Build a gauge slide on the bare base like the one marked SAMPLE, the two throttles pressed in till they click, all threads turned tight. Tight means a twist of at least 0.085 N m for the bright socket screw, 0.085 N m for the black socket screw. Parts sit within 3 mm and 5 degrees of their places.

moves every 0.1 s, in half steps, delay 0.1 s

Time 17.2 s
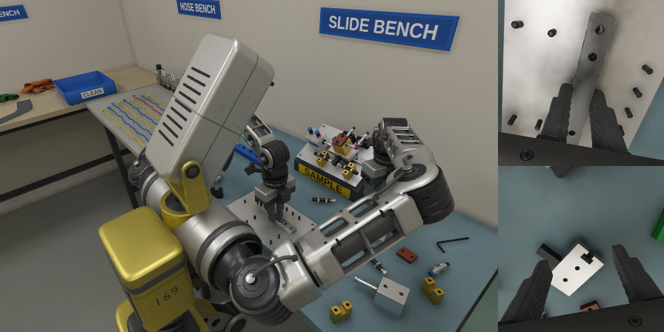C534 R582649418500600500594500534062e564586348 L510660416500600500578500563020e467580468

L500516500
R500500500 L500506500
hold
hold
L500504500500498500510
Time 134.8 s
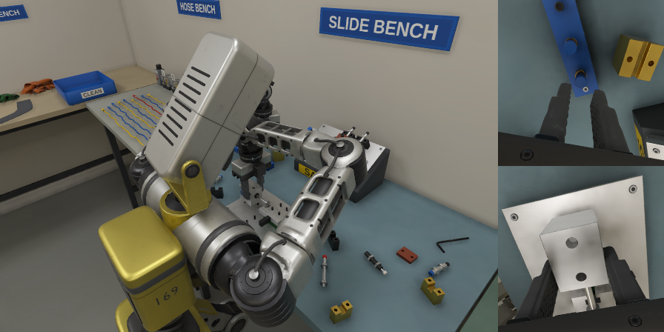C534 R494652434500600500577500563044e543591382 L505647497500600500599500517022e435604486

R500508500
R500508500
hold
hold
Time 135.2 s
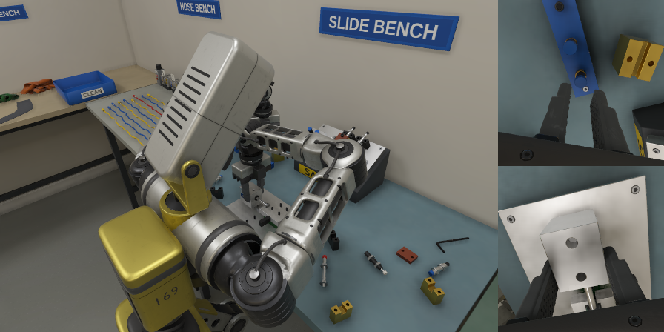C534 R495654435500600500577500563044e543593382 L505647497500600500599500517022e435604486

hold
R500508500
R500516500
R498512499
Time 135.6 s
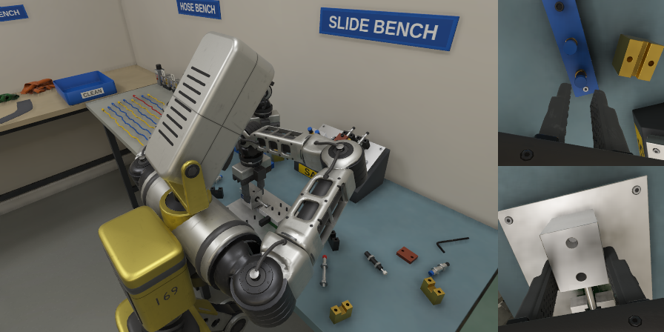C534 R495655435500600500577500563044e543593382 L505647497500600500599500517022e435604486

hold
hold
R500504500500500500510
hold
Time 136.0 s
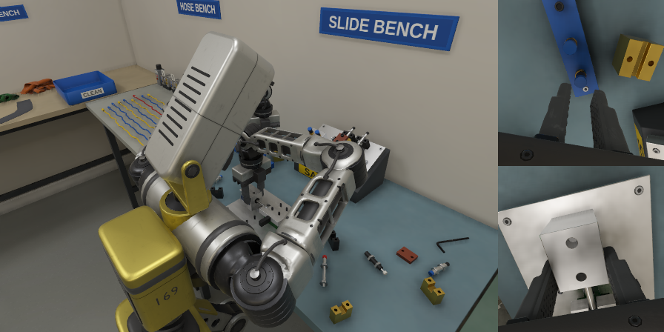C534 R494656434500600500577500563047e543594382 L505647497500600500599500517022e435604486

R500502500
hold
R500494500 L500502500
R500472500 L500518500500502500500
R503448500 L500532500
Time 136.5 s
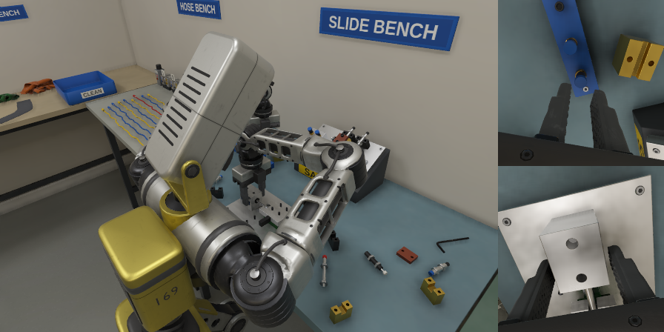C534 R494656434500600500577500563055e543594382 L505647497500600500599500517022e435604486

R512440494500502500500 L498524499500502500500
R526446481500508500500
R556464456500518500500 L500500500
R585482436500528500500
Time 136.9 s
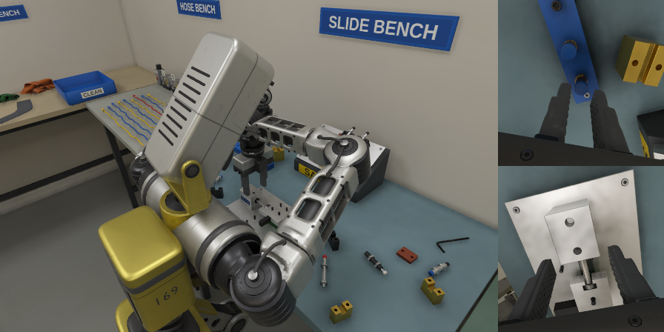C534 R497645433500600500579500561055e545588379 L505651497500600500599500516022e434606487

R603498424499532502500
R607508422499534502500e570498395
R609516420498534499500 L500500500
R609516420498534499500
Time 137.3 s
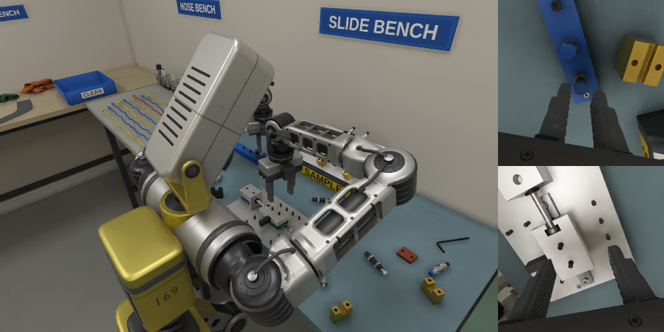C534 R517644418499600500591500542055e560587359 L505651497500600500599500516022e434606487

R607518419498534499500
R602518423498532499500
R584514437500526500500
R563510454500520500500
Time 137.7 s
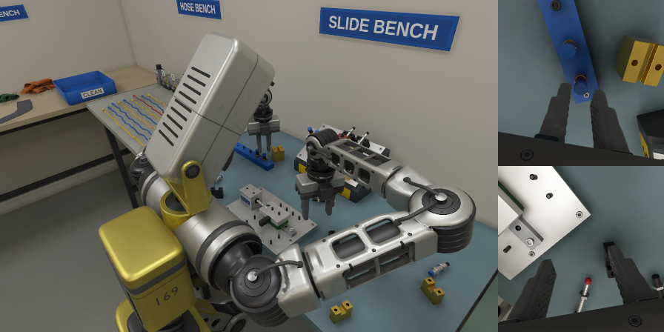C534 R539647401500600500598500519055e569591335 L505651497500600500599500516022e434606487

R535506476
R510502493498504499500
R500500500
hold
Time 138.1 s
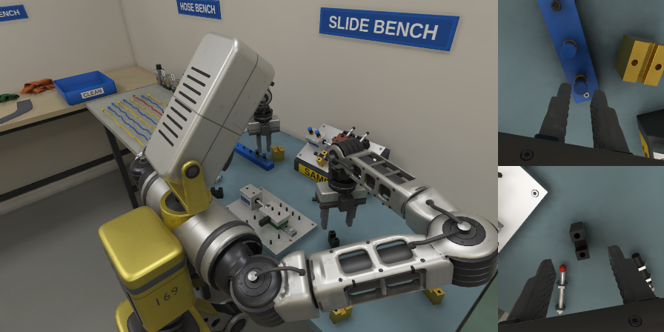C534 R548649394500600501600500510055e571593326 L505651497500600500599500516022e434606487

R500500500500500500479 L500504500
L500522500
L500540500
L500546500
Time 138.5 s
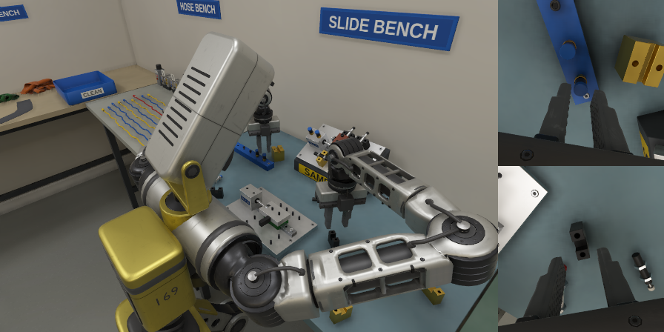C534 R548649394500600500600500509034e571593326 L505653497500600500599500516022e434607487

L500538500
L500522500
hold
hold
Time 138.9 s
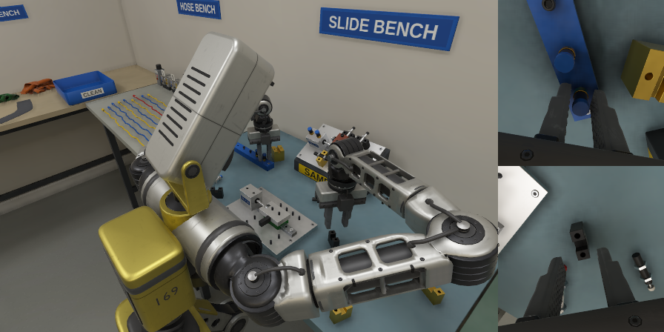C534 R548649394500600500600500509034e571593326 L505661497500600500599500516022e434610487

hold
L500500500500500500478
hold
hold
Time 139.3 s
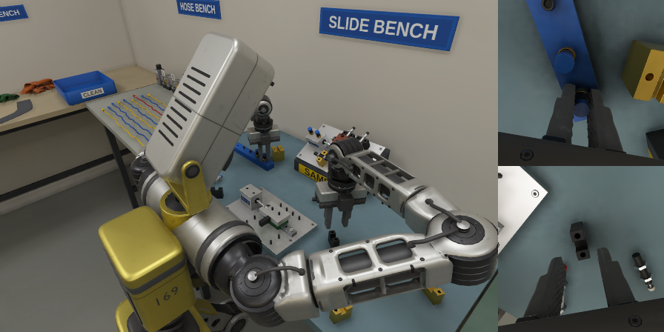C534 R548649394500600500600500509034e571593326 L505661497500600500599500516014e434610487

hold
L498486499
L498464499e498482499
L496446482501504498500e494472498
L488442452500512500500
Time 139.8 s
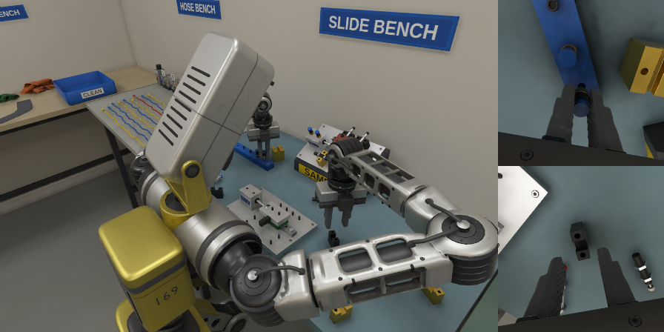C534 R548649395500600500600500510034e571593326 L505656496500600500599500515014e434608487

L480446422500520500500
L473452400500526500500
L470462387499530502500
L469468382499532502500
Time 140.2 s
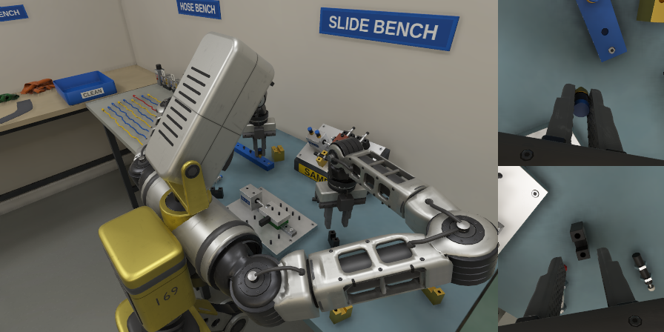C534 R548649394500600500600500510034e571593326 L500645479500600501600500500014e430603486

L467476381497532500500
L467480381497532500500
L469490385499530502500e520480497
L474506395499528502500e527482497
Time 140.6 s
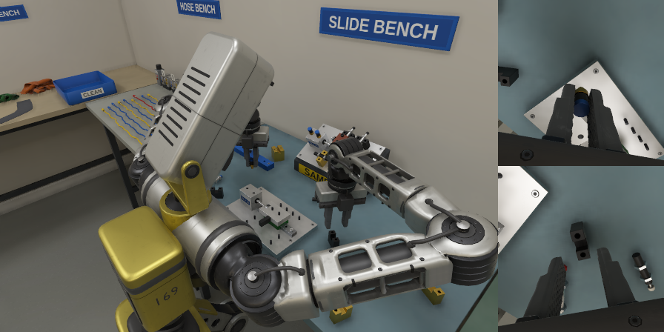C534 R548649394500600500600500509034e571593326 L493640454500600501597500477014e430601486

L480520422497520500500
L489532457497512500500
L496530485
L501516496
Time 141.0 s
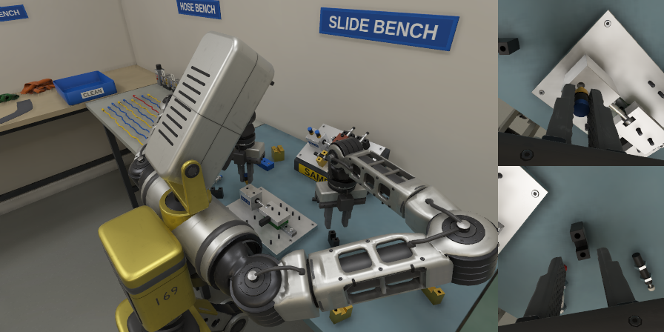C534 R548649395500600500600500510034e571593326 L489644440500600500593500464014e434599486

hold
hold
L500500500
L500504500
L500508500
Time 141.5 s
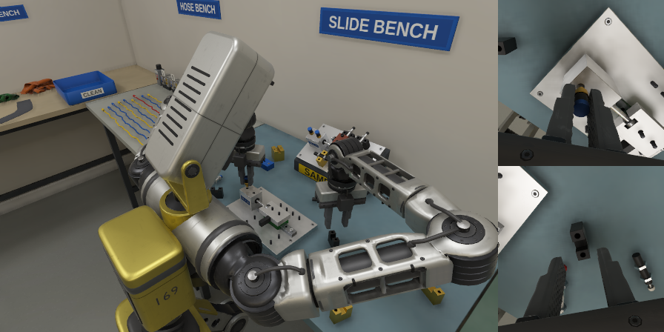C534 R548649394500600500600500510034e571593326 L490646440500600500593500464014e434600486

L499512502
L499512502
L500510500
hold
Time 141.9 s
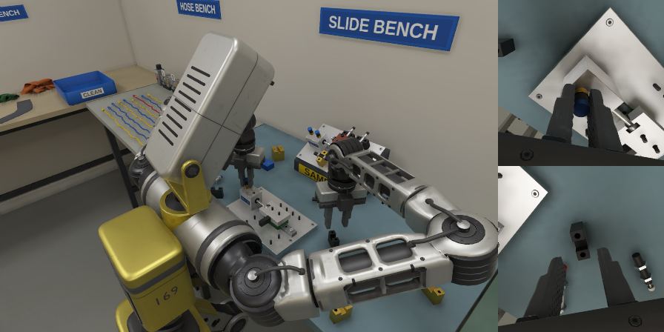C534 R548649394500600500600500509034e571593326 L490648440500600500593500464014e434601486

hold
hold
L500504500
L500508500
L500512500
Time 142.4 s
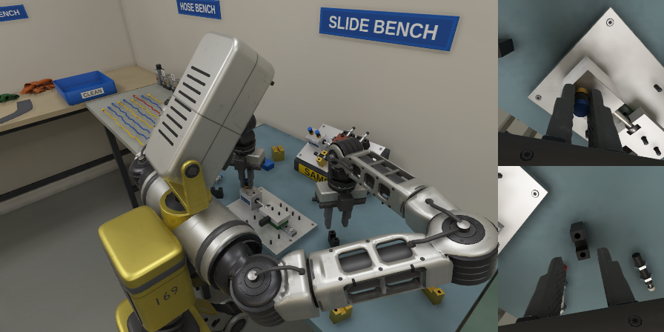C534 R548649394500600500600500509034e571593326 L490649440500600500593500464014e434602486

L500514500
L500520500
L500526500
L500530500
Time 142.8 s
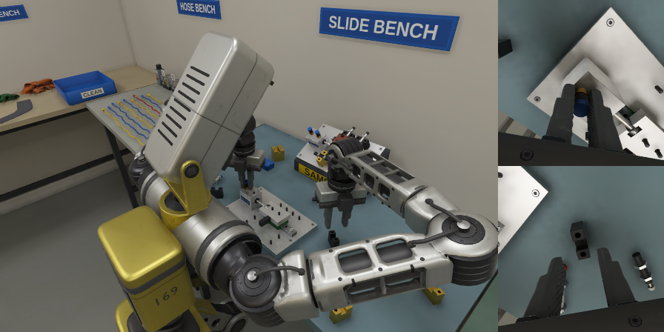C534 R547648394500600500600500509034e571593326 L490650440500600500593500465014e434602486

L500532500
L500530500
hold
L500520500
L500510500
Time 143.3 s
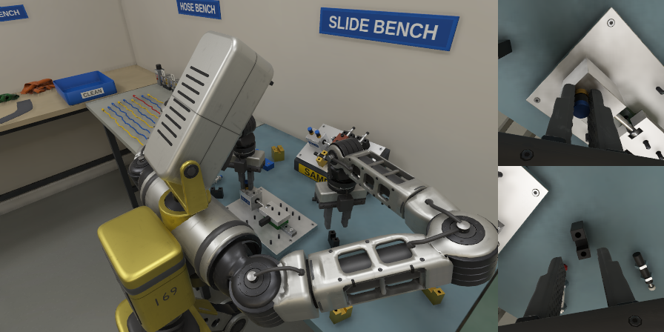C534 R547649394500600500600500510034e571593326 L490650440500600500593500464015e434603486

L500500500
L500490500
hold
L500494500
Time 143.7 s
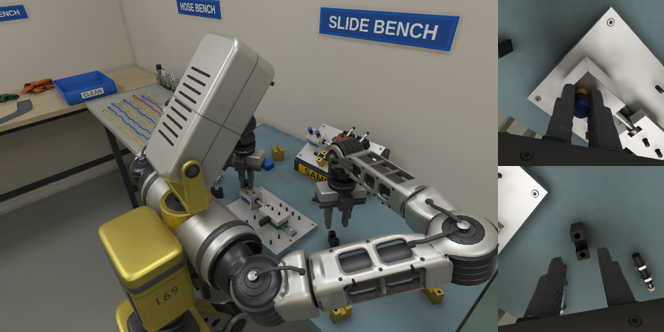C534 R548649394500600500600500509034e571593326 L490649440500600500593500464014e434603486

hold
hold
L500506500
L500512500
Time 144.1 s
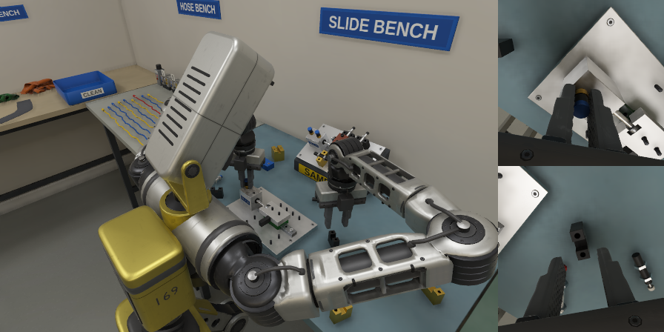C534 R548649394500600500600500509034e571593326 L490649440500600500593500464014e434602486

hold
hold
hold
L500504500500500500511
hold
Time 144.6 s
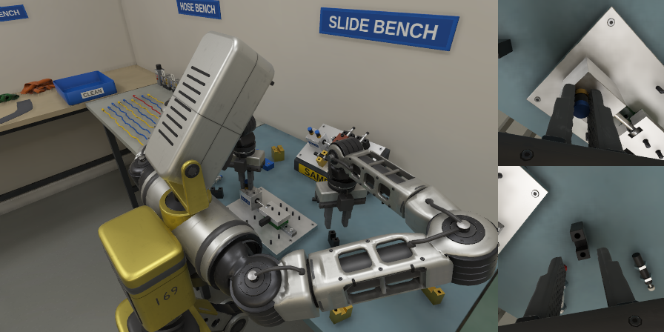C534 R548649394500600500600500510034e571593326 L489650440500600500593500464014e434603486

hold
hold
L500490500
L500472500e500484497
L500462500e498476496
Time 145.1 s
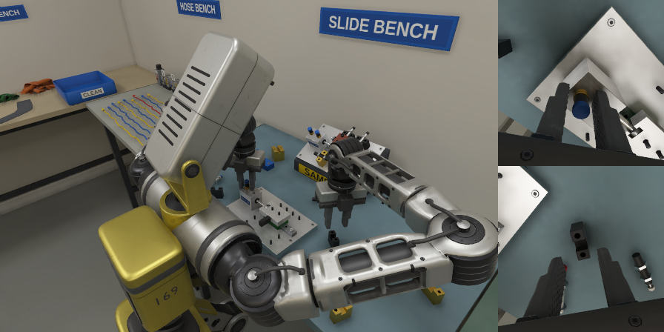C534 R548649394500600500600500510034e571593326 L489649440500600500593500464025e434603486

L501462498
L501472498
hold
hold
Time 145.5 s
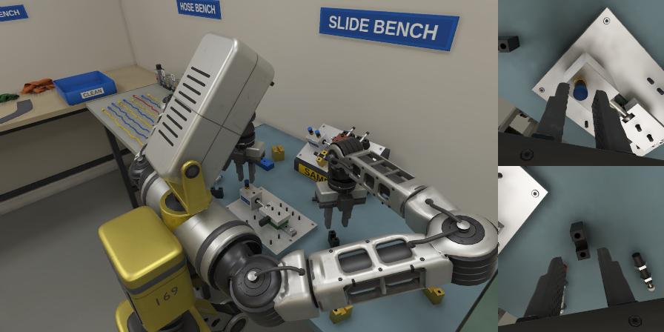C534 R548649394500600500600500509034e571593326 L490642440500600500593500464025e435598485

hold
hold
L500500500500500500475
hold
hold
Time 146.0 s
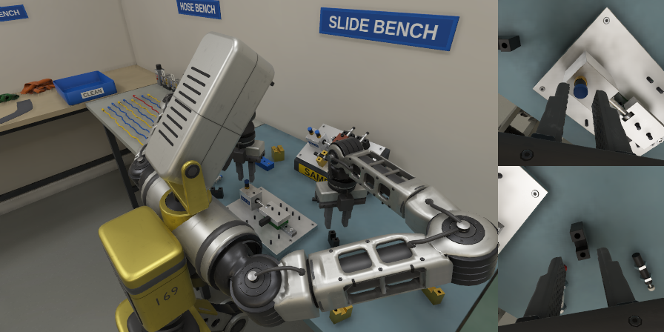C534 R548649394500600500600500509034e571593326 L490642440500600500593500464011e435598485

hold
L500502500
L500506500
L500510500
L500508500
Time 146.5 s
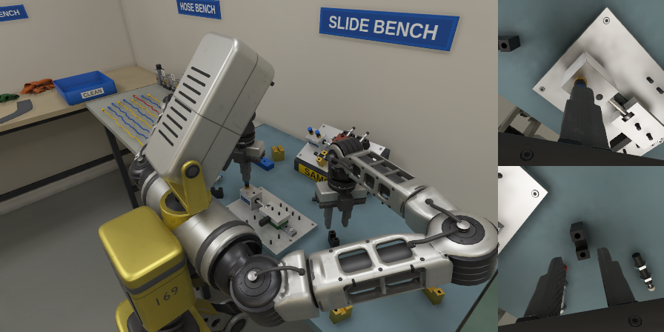C534 R548649394500600500600500510034e571593326 L490642440500600500593500464000e435599485

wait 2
L500508500
L500514500
L500520500
L499526502
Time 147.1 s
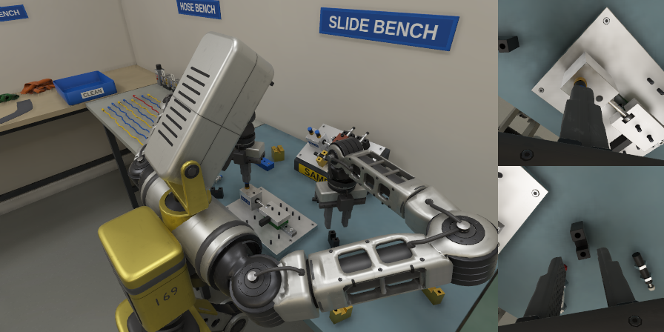C534 R548649394500600500600500510034e571593326 L490643440500600500593500465000e435599485

L500530500
L500534500
L500536500
hold
L500528500
L500518500
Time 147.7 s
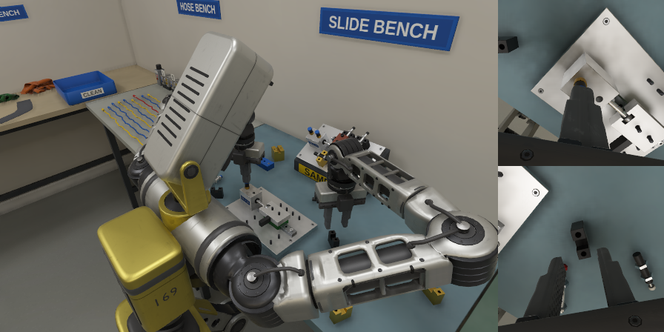C534 R547649394500600501600500510034e571593326 L490643440501600501594499465000e434599486

L500512500
L500504500
hold
hold
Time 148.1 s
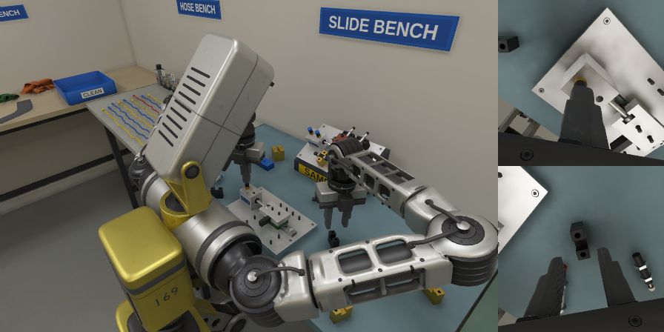C534 R548649394500600500600500509034e571593326 L490643440500600500593500464000e435599485

hold
hold
L500504500500500500522
hold
hold
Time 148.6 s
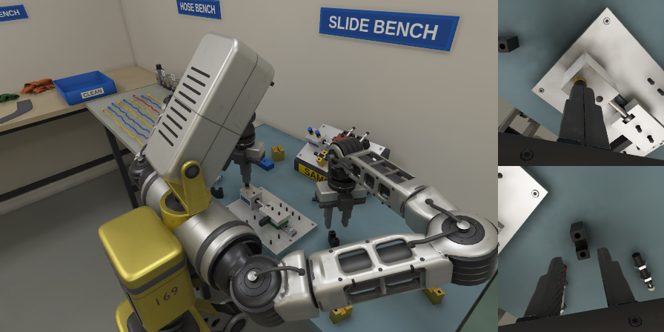C534 R548648394500600500600500509034e571593326 L490643440500600500593500465015e435599485

hold
L499498502
L500480503500498500500
L502462511500494500500
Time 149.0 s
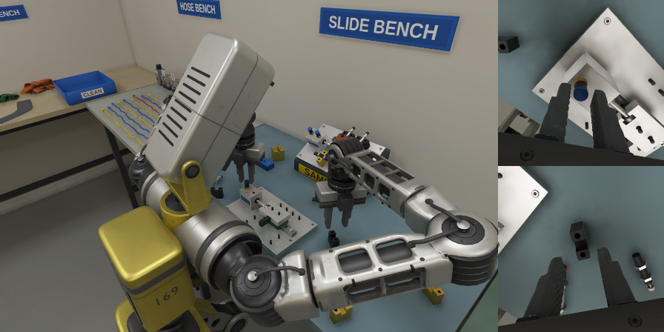C534 R548649394500600500600500510034e571593326 L489643440500600500594500465022e435599486

L506462543500480500500
L510472579500464500500
L515490606500452500500e460504501
L517502620500444500500
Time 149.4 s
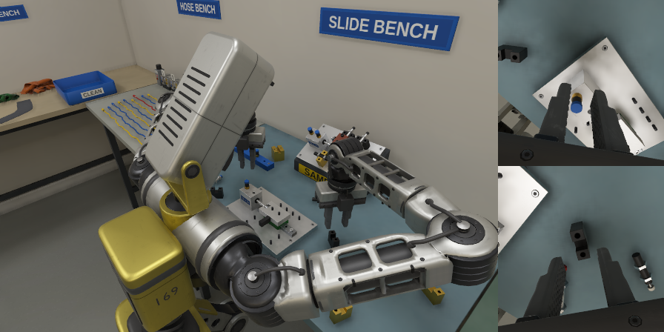C534 R548649395500600500600500510034e571593326 L491636452500600500598500483022e431598485

L517512625500442500500
L515520626500442500500
L517524625503442500500
L518528623503442500500
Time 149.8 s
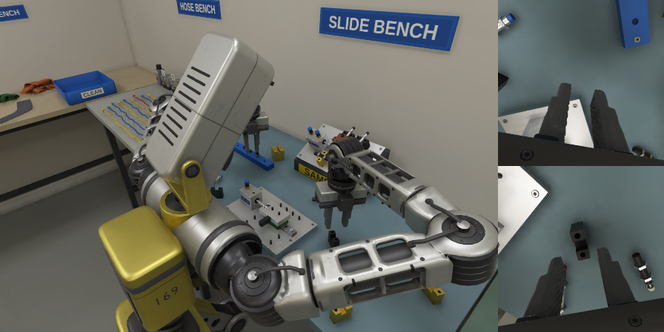C534 R548649394500600500600500510034e571593326 L495639478500600499597500525022e425601486

L518534619503444500500
L515544609502450501500
L510548576502466501500
L507546539501482498500
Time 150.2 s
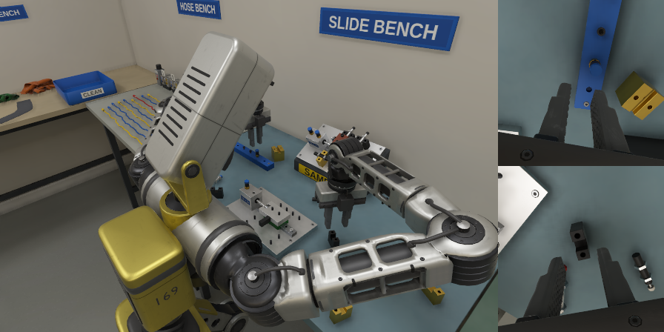C534 R548649395500600500600500509034e571593326 L498646502499600499581501559022e428604486

L504528515
hold
hold
L501502498
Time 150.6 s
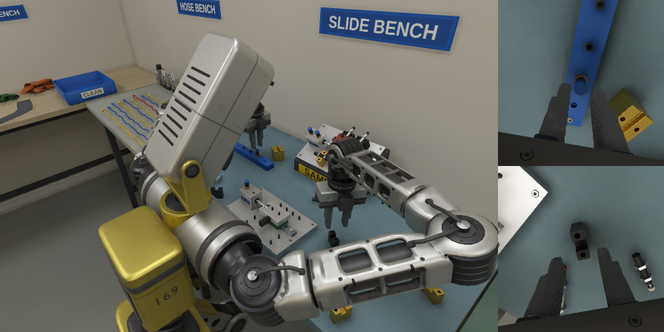C534 R548649394500600500600500509034e571593326 L498651505500600500578500563022e429606487

L501504498
L501522498
L500540500
L500546500e497506500
